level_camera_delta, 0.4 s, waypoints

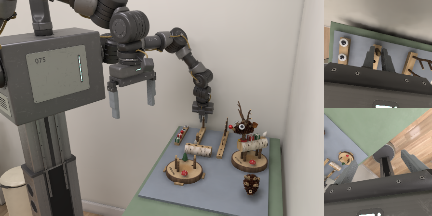R -79 309 756, 0 100 0, -71 0 -70, 110. L 220 729 1568, 11 94 32, 95 0 -32, 18. Base. Camera 1662, -1 38 92, 100 2 0

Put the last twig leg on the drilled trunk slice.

R500500500 L499494500500500500490 B500500500
